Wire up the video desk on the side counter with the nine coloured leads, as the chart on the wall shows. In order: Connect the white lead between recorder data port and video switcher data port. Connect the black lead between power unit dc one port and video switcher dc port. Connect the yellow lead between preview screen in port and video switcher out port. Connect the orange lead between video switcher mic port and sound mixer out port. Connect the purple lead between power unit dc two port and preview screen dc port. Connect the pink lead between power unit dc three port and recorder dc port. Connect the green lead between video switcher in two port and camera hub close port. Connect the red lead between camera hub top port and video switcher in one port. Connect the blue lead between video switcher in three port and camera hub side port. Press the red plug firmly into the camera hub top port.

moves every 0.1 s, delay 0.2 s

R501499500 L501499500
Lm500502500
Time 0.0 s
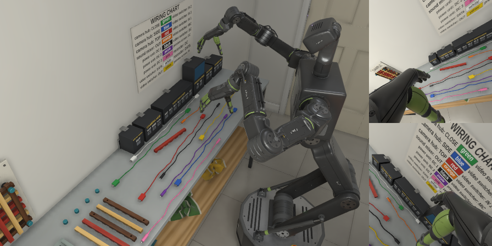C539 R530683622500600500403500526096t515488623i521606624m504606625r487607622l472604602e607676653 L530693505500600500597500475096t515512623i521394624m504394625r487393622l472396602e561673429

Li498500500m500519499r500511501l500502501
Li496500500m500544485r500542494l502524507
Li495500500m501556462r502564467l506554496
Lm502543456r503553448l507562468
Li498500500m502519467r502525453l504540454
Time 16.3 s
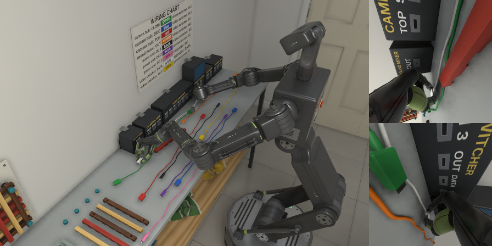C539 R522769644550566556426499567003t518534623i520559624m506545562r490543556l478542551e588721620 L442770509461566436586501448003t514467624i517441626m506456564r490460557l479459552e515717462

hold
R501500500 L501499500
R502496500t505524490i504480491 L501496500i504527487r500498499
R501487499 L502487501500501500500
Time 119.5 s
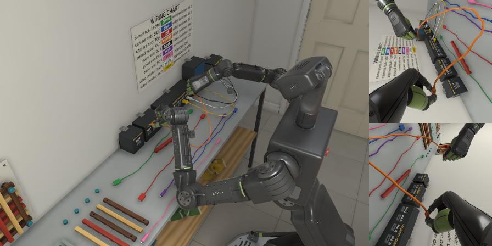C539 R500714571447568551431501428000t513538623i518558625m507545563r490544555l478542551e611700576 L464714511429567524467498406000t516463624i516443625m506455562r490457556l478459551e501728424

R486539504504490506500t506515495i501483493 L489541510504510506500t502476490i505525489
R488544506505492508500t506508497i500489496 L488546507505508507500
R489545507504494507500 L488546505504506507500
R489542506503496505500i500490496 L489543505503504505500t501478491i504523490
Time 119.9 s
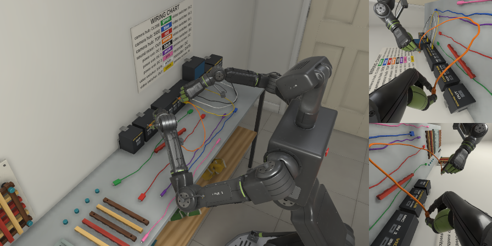C539 R492728572434562543445500416000t515538624i517558625m507545563r490544555l478542551e609709573 L459728518431561538451499413000t516463624i516443626m506455562r490457556l478459551e504734419

R489537506503498503500t501511497 L489539505502503503500t501480492i504521491
R490534505 L489535505t500488496i502514495
R491530504 L490530504t500489497i501513496
R492524504 L493525504
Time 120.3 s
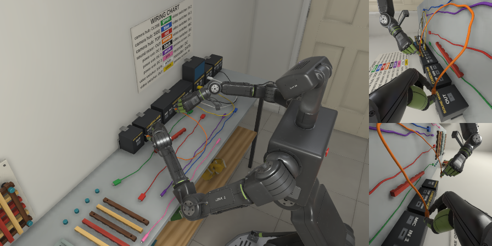C539 R486746576428556541450499413000t518536624i516558625m507545563r490544555l478542551e605719569 L454747521430555545446499416000t516463624i516443626m506455562r490457556l478459551e507738418

R495516503 L496517503t501488496
R498510501 L497510501
R499504499t500510497
hold
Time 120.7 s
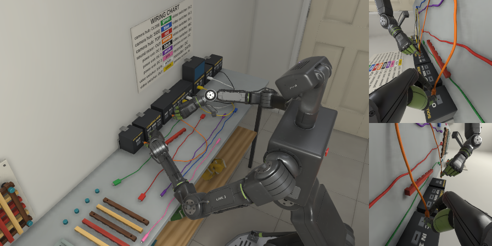C539 R483756578428556541450499413000t517537624i516558625m507545563r490544555l478542551e601723566 L450757523430555545446499416001t515464625i516443626m506455562r490457556l478459551e509739420

L501498499
hold
Rt499511496
hold
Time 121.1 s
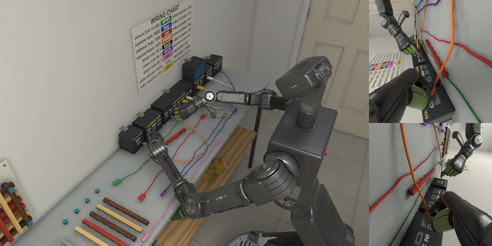C539 R483757578428556541450499413000t517536624i516558625m507545563r490544555l478542551e601723566 L450758523430555545446499416000t515464624i516443626m506455562r490457556l478459551e509739420

hold
hold
hold
hold
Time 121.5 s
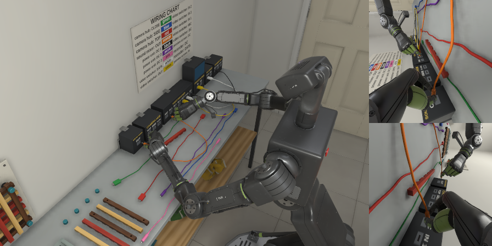C539 R483757578428556541450499413000t516537624i516558625m507545563r490544555l478542551e601723566 L450758524430555545446499416000t515464624i516443626m506455562r490457556l478459551e509739420

hold
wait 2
R499500500499499498500 L498500500499501499500
R496501502498498497500t500511496i502489496 L496502501498501497500t501487496i502514495
R493503503498497495500 L494504503498502495500
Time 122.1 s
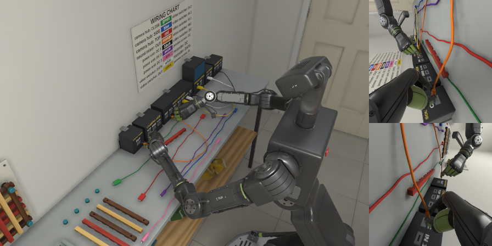C539 R483757578428556541450500413000t516537624i516558625m507545563r490544555l478542551e601723566 L450758524430555545446499416000t515464624i516443626m506455562r490457556l478459551e509739420

R493504503498497494500 L493505503497503495500
R494501502498498496500 L494502502498502496500
R495500502 L496499502499501498500
R496499502 L496499502
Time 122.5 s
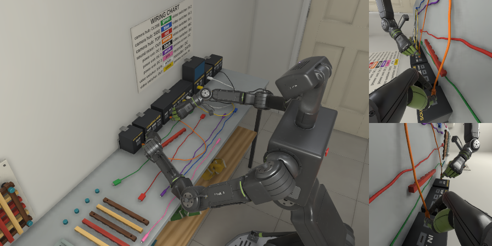C539 R480760580431563536454500411000t516537624i516558625m507545563r490544555l478542551e595722564 L447760525435561545443500418001t515465624i516443626m506455562r490457556l478459551e506735424

R496498502 L496498501
R497498501 L497499501
R498498500 L498499500
hold
